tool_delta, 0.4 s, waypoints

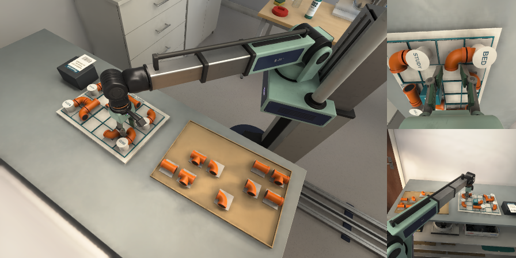R -195 658 428, -1 100 0, -56 0 -83, 39. Base. Camera 711, 8 83 55, 100 -10 0

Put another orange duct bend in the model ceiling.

R524495452500500499507 B500500500
